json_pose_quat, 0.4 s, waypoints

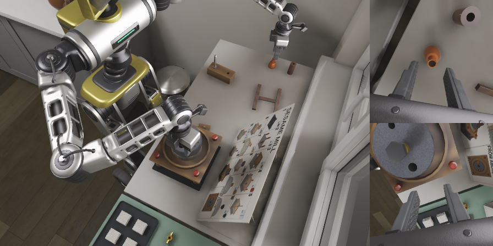R 429 -129 232, 0 0 -100, 100 3 0, 38. L 410 561 84, 0 0 -100, 51 -86 0, 40. Base. Camera 716 -427 1033, -36 40 -85, 78 62 -3
{"right": {"position": [0.429, -0.129, 0.232], "rotation": [0.001, -0.696, -0.719, -0.002], "gripper": 0.038}, "left": {"position": [0.410, 0.561, 0.084], "rotation": [0.000, -0.965, -0.262, 0.001], "gripper": 0.040}, "base": [0.000, 0.000, 0.000]}

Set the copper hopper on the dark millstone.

{"right": {"position": [0.428, -0.130, 0.232], "rotation": [0.000, -0.696, -0.718, -0.001]}, "left": {"position": [0.411, 0.559, 0.044], "rotation": [0.003, -0.965, -0.263, -0.001]}}
